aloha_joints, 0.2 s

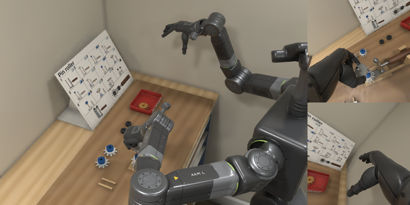R joints 68 13 -17 100 14 -102 19, 597 -182 331, 38 -1 -92, 92 0 38, 96, tips 15 -12 123, 21 106 124, 4 106 125, -13 107 122, -28 104 102. L joints 109 61 -110 125 57 -69 91, 457 230 128, 4 -15 -99, -96 -27 0, 24, tips 16 -19 124, 16 -71 125, 7 -46 62, -10 -43 55, -22 -42 51. Torso joints 316. Base. Camera -148 914 1100, 47 -61 -64, -78 -62 1
[1.900, 1.071, -1.916, 2.187, 0.999, -1.197, 1.580, 0.25, 0.016, -0.019, 0.124, 0.016, -0.071, 0.125, 0.007, -0.046, 0.062, -0.010, -0.043, 0.055, -0.022, -0.042, 0.051, 1.178, 0.224, -0.295, 1.743, 0.249, -1.781, 0.325, 1.00, 0.015, -0.012, 0.123, 0.021, 0.106, 0.124, 0.004, 0.106, 0.125, -0.013, 0.107, 0.122, -0.028, 0.104, 0.102, 0.316, 0.000, 0.000, 0.000]

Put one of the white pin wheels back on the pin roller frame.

[1.886, 1.062, -1.978, 2.188, 0.931, -1.154, 1.629, 0.09, 0.017, -0.031, 0.122, 0.016, -0.060, 0.123, 0.007, -0.045, 0.063, -0.010, -0.043, 0.055, -0.021, -0.042, 0.051, 1.196, 0.222, -0.294, 1.738, 0.252, -1.791, 0.324, 1.00, 0.015, -0.012, 0.123, 0.021, 0.106, 0.124, 0.004, 0.106, 0.125, -0.013, 0.107, 0.122, -0.028, 0.104, 0.102, 0.310, 0.000, 0.000, 0.000]
